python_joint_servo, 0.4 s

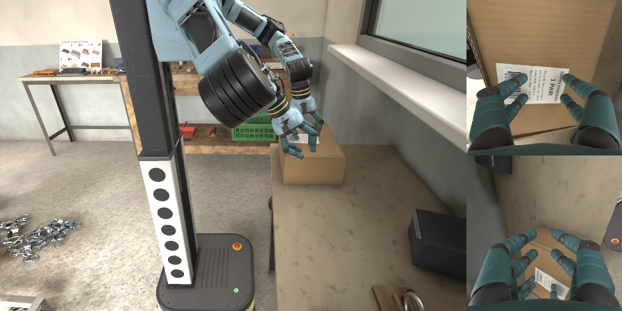R joints 36 56 -88 134 4 -79 -89, 358 -164 959, 55 -3 -83, -83 5 -55, 21, tips 18 -18 131, 19 18 131, -19 19 131, -19 -19 131. L joints 59 23 -97 100 46 -76 -97, 402 24 923, 20 -1 -98, 98 -5 20, 52, tips 19 35 131, 19 -33 131, -19 -35 131, -19 35 131. Torso joints 868. Base. Camera 186 -855 1327, -4 87 -49, 100 3 -4
right.servo_j([0.621, 0.980, -1.536, 2.335, 0.064, -1.385, -1.559])
right.gripper.move(0.021)
right.move_thumb(0.018, -0.018, 0.131)
right.move_index(0.019, 0.018, 0.131)
right.move_middle(-0.019, 0.019, 0.131)
right.move_ring(-0.019, -0.019, 0.131)
left.servo_j([1.036, 0.394, -1.696, 1.745, 0.805, -1.319, -1.701])
left.gripper.move(0.052)
left.move_thumb(0.019, 0.035, 0.131)
left.move_index(0.019, -0.033, 0.131)
left.move_middle(-0.019, -0.035, 0.131)
left.move_ring(-0.019, 0.035, 0.131)
torso.move(0.868)
base.move(0.000, 0.000, 0.000)

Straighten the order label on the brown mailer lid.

right.servo_j([0.680, 1.119, -1.476, 2.281, 0.257, -1.207, -1.662])
right.move_thumb(0.018, -0.019, 0.131)
right.move_middle(-0.019, 0.018, 0.131)
left.servo_j([1.044, 0.312, -1.673, 1.613, 0.841, -1.300, -1.757])
left.gripper.move(0.058)
left.move_thumb(0.019, 0.036, 0.131)
left.move_index(0.019, -0.040, 0.131)
left.move_middle(-0.019, -0.035, 0.132)
